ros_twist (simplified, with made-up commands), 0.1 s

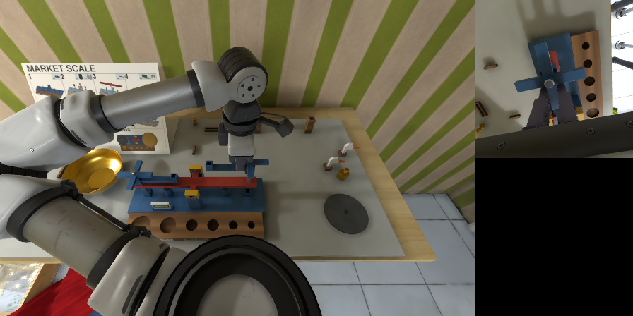R 536 -8 196, 0 0 -100, -100 0 0, 14. Base. Head 0 52. Camera 245 0 585, 61 0 -79, 0 -100 0

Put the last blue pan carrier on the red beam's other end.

twist: {linear: {x: 0.000, y: 0.000, z: -0.074}, angular: {x: 0.00, y: 0.00, z: 0.00}}
gripper: {position: 0.000}
cmd_vel: {linear: {x: 0.000, y: 0.000}, angular: {z: 0.00}}
head: {pan: 0.00, tilt: 0.00}
